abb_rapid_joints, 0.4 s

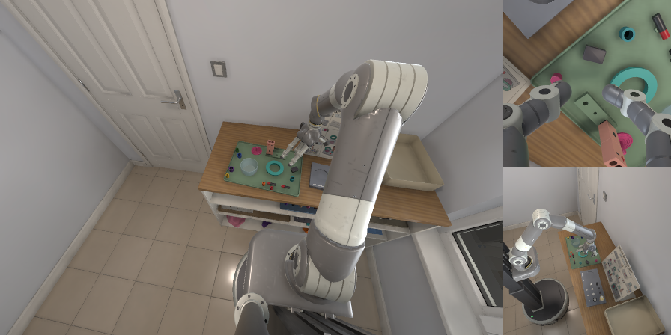R joints 6 35 2 99 -14 56 -152, 617 -34 1028, -3 3 -100, -68 74 4, 33, tips 0 -29 176, 30 123 158, 0 27 178, -30 122 159. Torso joints 867. Base. Camera 11 165 1724, 56 7 -83, 13 -99 0
MoveAbsJ [5.8,35.0,2.0,98.6,-14.4,56.3,-152.1], vmax, fine, tool0;
g_MoveTo 32.7;
Set_thumb [0.0,-29.1,176.1];
Set_index [30.3,123.3,158.3];
Set_middle [0.0,26.9,178.3];
Set_ring [-30.3,122.4,159.1];
Set_torso [867.0];
Set_base [0.0,0.0,0.0];

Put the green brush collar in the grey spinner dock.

MoveAbsJ [-1.1,37.6,5.6,92.7,-18.1,60.5,-151.0], vmax, fine, tool0;
g_MoveTo 32.5;
Set_thumb [0.0,-29.4,176.5];
Set_index [30.3,125.1,157.3];
Set_middle [0.0,27.3,177.6];
Set_ring [-30.3,125.4,156.2];
Set_base [0.1,0.0,0.0];
